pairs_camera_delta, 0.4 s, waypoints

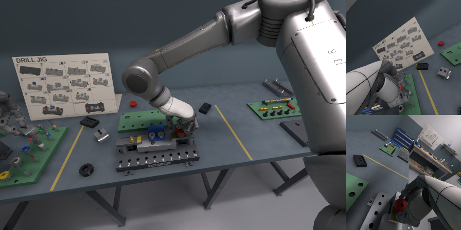R 29 53 470, 0 75 66, 100 5 -6, 31, tips 14 24 134, 26 71 136, 6 71 135, -11 46 60. L -438 33 373, 0 75 66, 38 61 -69, 6, tips 16 -34 134, 17 -67 135, 7 -47 80, -11 -43 71. Base. Head -9 41. Camera 464, 0 -75 -66

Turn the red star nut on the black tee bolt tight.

R: position x=-2 y=+2 z=+1 rotation rx=-0.5 ry=+40.1 rz=+35.6 grip=-15 thumb thumb_x=+0 thumb_y=+12 thumb_z=-2 index index_x=-1 index_y=-6 index_z=-1 middle middle_x=+0 middle_y=-6 middle_z=-2 ring ring_x=+0 ring_y=-1 ring_z=+0 | L: position x=+0 y=+0 z=+0 grip=-1 thumb thumb_x=+0 thumb_y=+0 thumb_z=-1 index index_x=+0 index_y=+0 index_z=+0 middle middle_x=+0 middle_y=+0 middle_z=+0 ring ring_x=+0 ring_y=+0 ring_z=+0 | base forward=+1 left=+0 turn_left=+0.0 | head pan=+0.2 tilt=+0.0
